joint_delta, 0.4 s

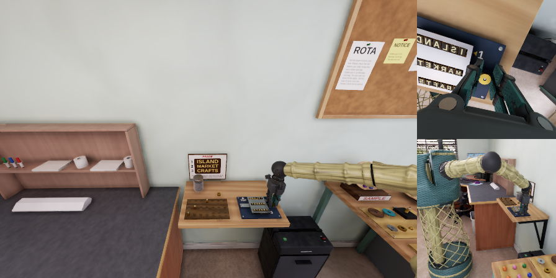R joints 130 73 28 106 -85 -65 -140, 628 -558 43, -1 0 -100, -24 -97 0, 24. Torso joints 716. Base. Camera 139 -26 728, 88 -24 -41, -26 -96 0

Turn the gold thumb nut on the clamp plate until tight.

R514508485501497498966477 B500500500
